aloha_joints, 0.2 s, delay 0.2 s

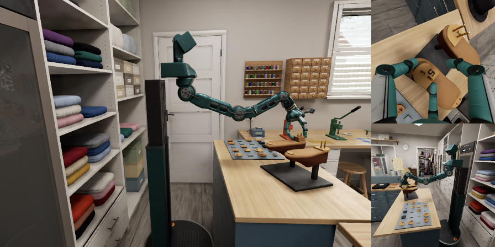R joints 5 62 58 -1 -81 130, 725 -132 1133, 11 -51 -85, -84 -51 19, 68, tips 0 -45 153, 34 20 153, -37 21 152. Torso joints 737. Base. Camera 141 -1209 1433, -6 98 -21, 100 6 -2
[0.088, 1.080, 1.017, -0.014, -1.414, 2.273, 0.46, 0.000, -0.045, 0.153, 0.034, 0.020, 0.153, -0.037, 0.021, 0.152, 0.737, 0.000, 0.000, 0.000]

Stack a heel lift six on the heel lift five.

[0.010, 1.046, 1.184, -0.028, -1.542, 2.274, 0.46, 0.000, -0.044, 0.153, 0.034, 0.019, 0.152, -0.037, 0.021, 0.152, 0.737, 0.000, 0.000, 0.000]
